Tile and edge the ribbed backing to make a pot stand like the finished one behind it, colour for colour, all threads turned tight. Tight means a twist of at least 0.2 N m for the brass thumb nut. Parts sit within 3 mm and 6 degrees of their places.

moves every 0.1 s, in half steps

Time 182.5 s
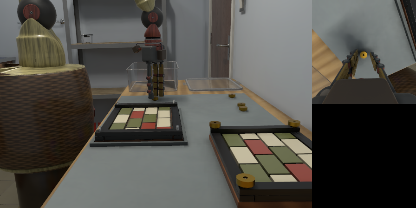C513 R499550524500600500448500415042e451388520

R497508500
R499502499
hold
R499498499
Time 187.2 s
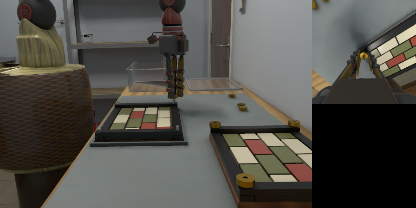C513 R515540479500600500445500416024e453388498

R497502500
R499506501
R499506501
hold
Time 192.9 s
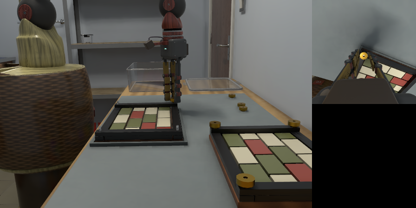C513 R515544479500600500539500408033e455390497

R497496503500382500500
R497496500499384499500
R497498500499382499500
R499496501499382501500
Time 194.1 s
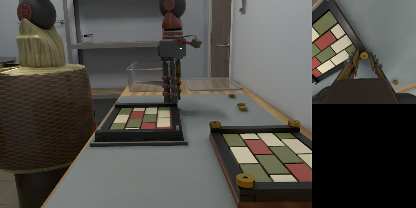C513 R515544479500600500552500586033e455390497

R496496502499500499480
hold
hold
hold
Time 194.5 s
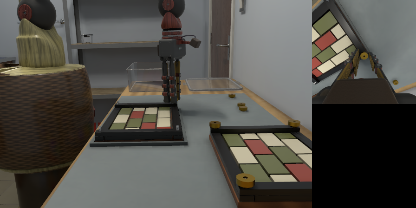C513 R515543479500600500552500585033e455389497

hold
hold
hold
R497496500
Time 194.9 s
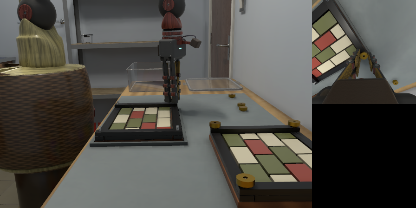C513 R515544479500600500552500585024e455390497

hold
hold
R497496500500508500500
R497496500500546500500
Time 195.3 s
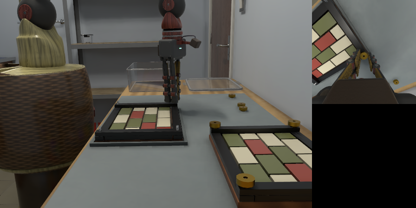C513 R515544479500600500553500584024e455390497

R497496500500588500500
R497496500500614500500
R497496500501620499500
R497496500501620499500
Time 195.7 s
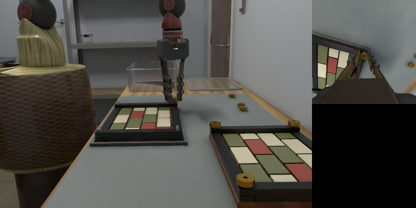C513 R515544479500600500595500530024e455390497

R497496500501618499500
R497496500501618499500
R497496500501618499500
R497496500500618500500
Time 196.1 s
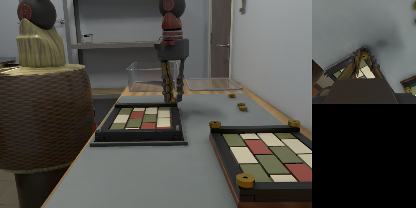C513 R515544479500600500587500450024e455390497

R497496500500620500500
R497496500501620499500
R497496500501618499500
R497496500501616499500
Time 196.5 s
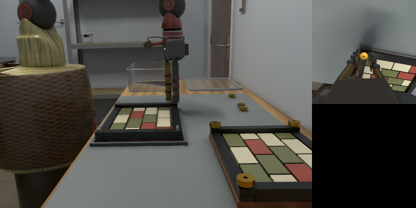C513 R515544479500600500511500401024e455390497

R497496500503618500500
R497496500503618500500
R497496500501618499500
R496496502501618499500
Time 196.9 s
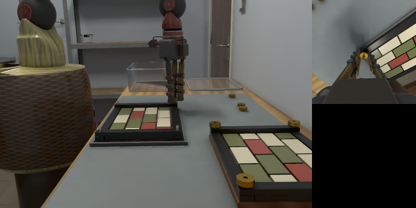C513 R515544479500600500434500425024e455390497

R497496503501618499500
R499496501501618499500
R499496501501618499500
R499496501501618499500
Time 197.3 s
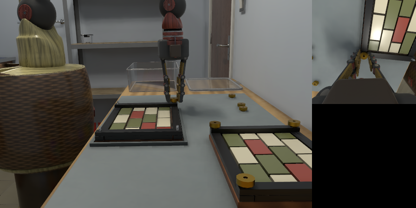C513 R515544479500600500401500488024e455390497

R499496501501618499500
R499496501501618499500
R499496501501618499500
R499494501500618500500
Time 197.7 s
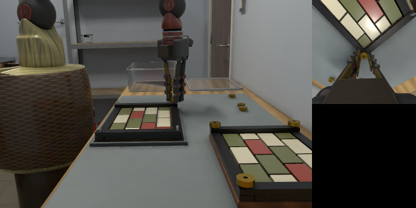C513 R515544479500600500432500573023e455390497

R499494501500618500500
R499494501500616500500
R499494501501610499510
R497494500500572500509
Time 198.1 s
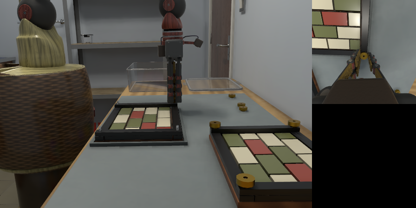C513 R515544479500600500503500600023e455390497

R497494500500530500500
hold
hold
hold
R499498501
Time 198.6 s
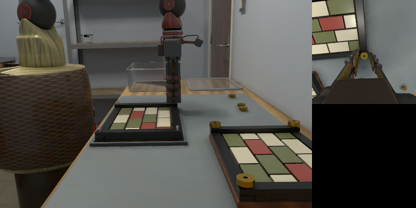C513 R515543479500600500508500600033e455390497

hold
hold
Re510494498
hold
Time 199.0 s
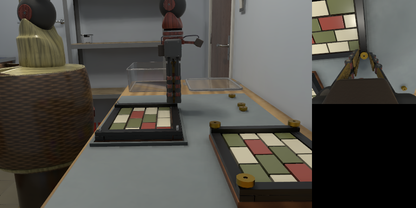C513 R515543479500600500508500600033e456390497

hold
R496498502500454500500
R496498502499408499500
R496496502499384499500
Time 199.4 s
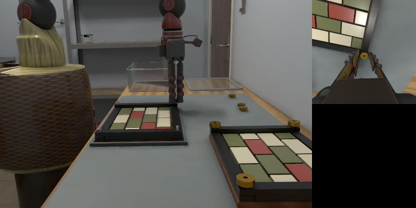C513 R515544479500600500468500595033e456389497

R499496501500382500500
R499496501499382501500
R499498501499382501500
R496496502500382500500
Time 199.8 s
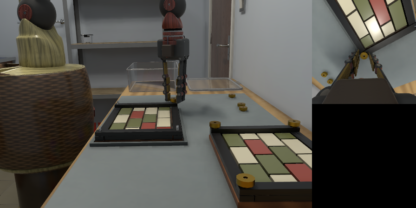C513 R515544479500600500408500540033e456390497

R497496500500382500500
R497496500499382499500
R499498501499382499500
R497496503500384500500
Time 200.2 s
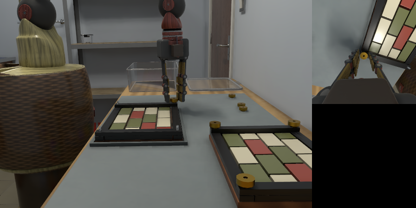C513 R515544479500600500405500469033e455389497

R499496501499384501500
R497496500499382501500
R497496500500382500500
R497496500500382500500
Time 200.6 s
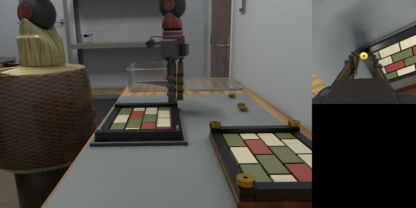C513 R515543479500600500468500405033e456390497

R499496501499382499500
R497498503499382499500
R497498503500382500500
R497496500499382501500
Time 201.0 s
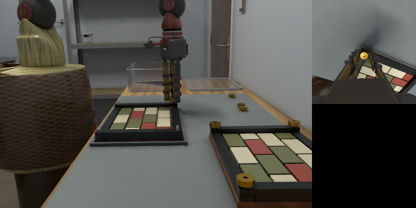C513 R515544479500600500549500413033e455390497

R499496499497382500500
R499496501499384499500
R497496503500384500500
R499496501500382500500
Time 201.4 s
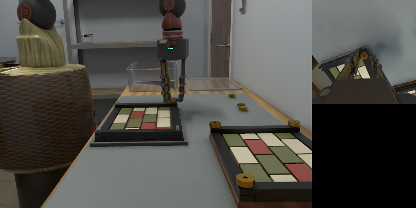C513 R515543479500600500597500477033e455390497

R497496500500382500500
R497498500499382499500
R497496500499382499500
R497496503497382500500
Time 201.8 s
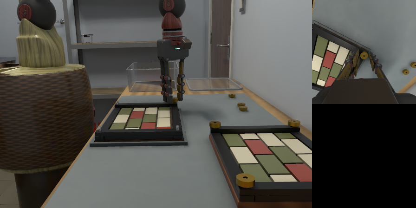C513 R515543479500600500583500556033e455390497

R497496503499390501500
R497498503500428500500
hold
R497496500
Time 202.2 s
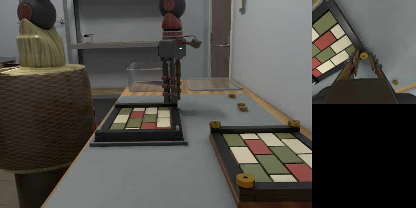C513 R515544479500600500552500585033e455390497

R497496500500500500480
hold
hold
R499496501
hold
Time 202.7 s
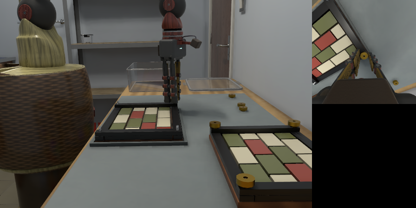C513 R515544479500600500552500586026e455390497

hold
hold
hold
hold
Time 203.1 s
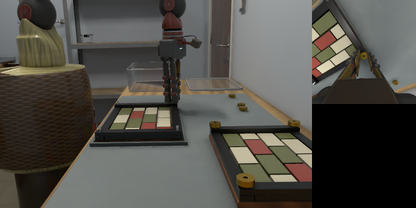C513 R515544479500600500552500586024e455390497

hold
R497496500500508500500
R497496500500548500500
R497496500500590500500
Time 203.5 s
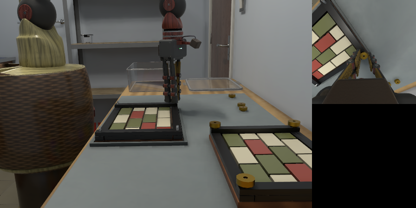C513 R515544479500600500562500579024e455390497

R497496500500612500500
R497496500500616500500
R497496500500618500500
R497496500501620499500
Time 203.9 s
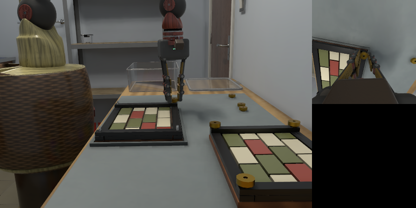C513 R515544479500600500600500510024e456390497

R497496500501618499500
R496496502500618500500
R496496502500618500500
R496496502500618500500
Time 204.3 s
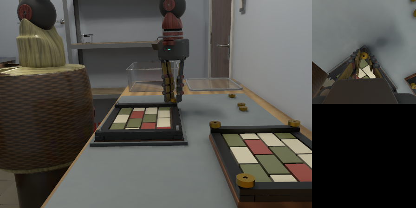C513 R515544479500600500574500433024e455390497

R496494502501618499500
R496494502501618499500
R499494501501618499500
R499494501500618500500
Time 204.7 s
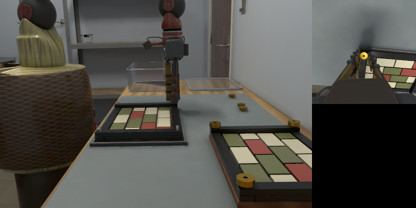C513 R515544479500600500500500400024e455390497

R499494501500618500500
R499494501501618499500
R499494501501618499500
R499494501501618499500
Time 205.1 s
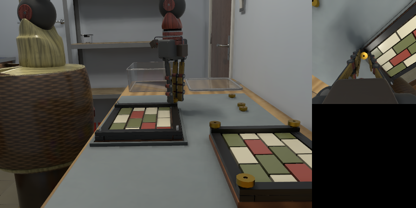C513 R515544479500600499426499432024e455390497

R499494501501618499500
R499494501501618499500
R499494501501618499500
R497494500501618499500
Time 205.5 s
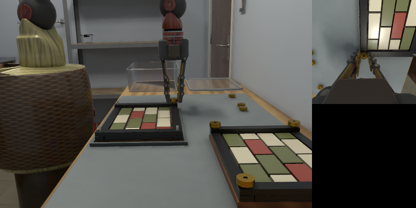C513 R515544479499600500400499499024e456390497

R497494500500618497500
R497494500500618497500
R497494500500618497500
R497494500500618497500
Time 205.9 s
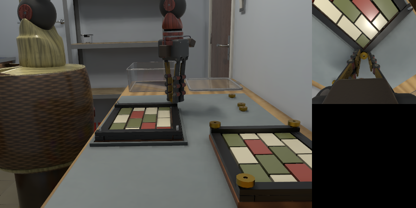C513 R515544479500600500440499580024e455390497

R497494500499618499500
R497494500500610500510
R497494500500572500509
hold
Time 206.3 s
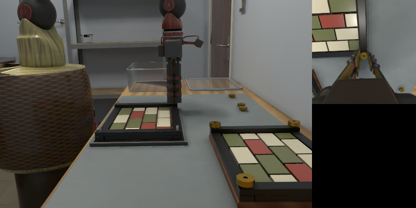C513 R515544479500600500503500600024e455390497

hold
hold
hold
hold
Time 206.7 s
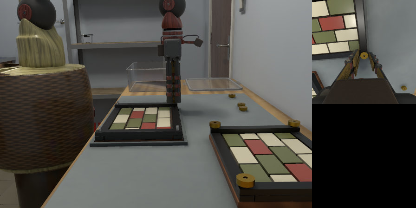C513 R515543479500600500508500600033e455390497

hold
hold
R497496500500454500500
R497496500499408499500
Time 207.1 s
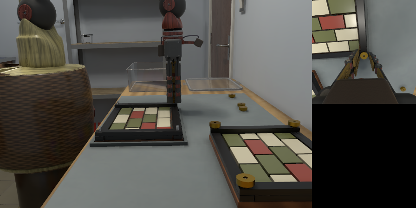C513 R515543479500600500498500600033e455390497

R499496501499384499500
R497498503500382500500
R497498503499382501500
R497496500499382501500
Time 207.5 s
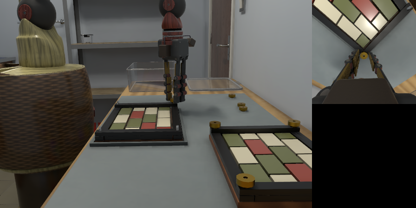C513 R515544479500600500425500566033e455390497

R497496500500382500500
R497496500500382500500
R497498500499384499500
R499496501499384499500
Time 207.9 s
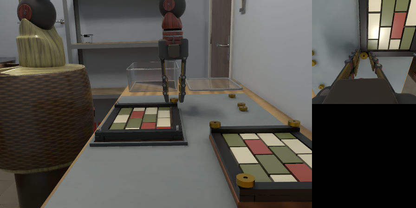C513 R515544479500600500401500490033e455390497

R497496503500382500500
R497496503499382501500
R497496500499382501500
R497496500500382500500
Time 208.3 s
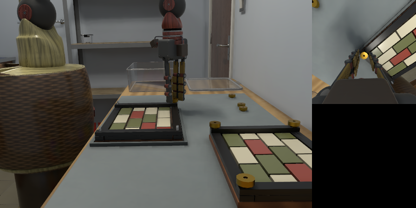C513 R515543479500600500441500420033e455390497

R497496500500382500500
R499498501499382499500
R499498501499382499500
R499496501500382500500
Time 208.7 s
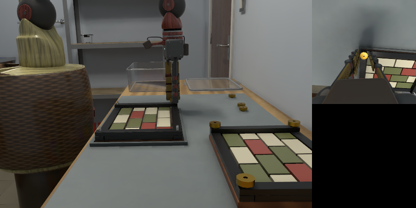C513 R515544479500600500520500402033e455390497

R497496500499382501500
R497496500497382500500
R497498503499382499500
R497496503500384500500
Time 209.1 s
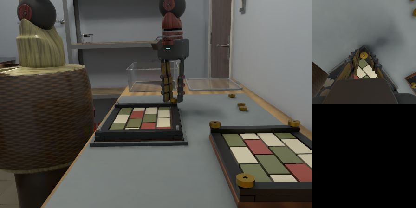C513 R515544479500600500586500449033e455390497

R497496500500384500500
R497496500499382499500
R499496501499382499500
R497496503497382500500
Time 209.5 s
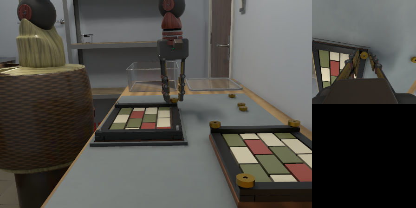C513 R515544479500600500596500528033e455390497

R499496501499382501500
R499498501500390500500
R497498500500428500500
hold
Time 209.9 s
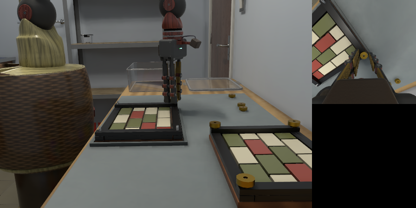C513 R515544479500600500554500584033e455390497

hold
R499496501500500500480
hold
R499496501
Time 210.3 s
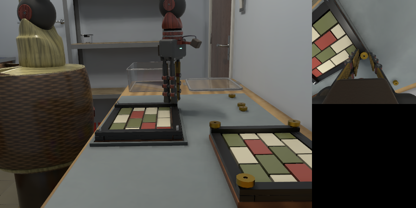C513 R515544479500600500552500586033e455390497

hold
hold
hold
hold
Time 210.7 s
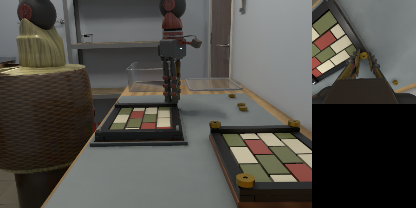C513 R515544479500600500552500586024e455390497

hold
R497496500500508500500
R497496500500546500500
R497496500500588500500
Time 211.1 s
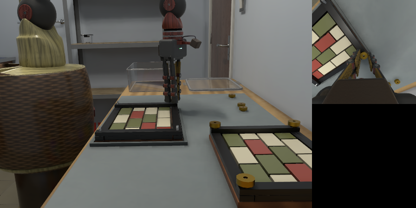C513 R515544479500600500561500579024e455390497

R497496500500614500500
R497496500501618499500
R497496500501618499500
R496496502501618499500
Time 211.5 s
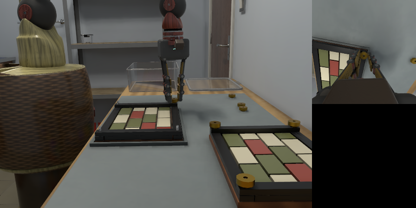C513 R515544479500600500598500520024e455390497

R496496502500618500500
R496496502500618500500
R496496502500618500500
R496496502501618499500
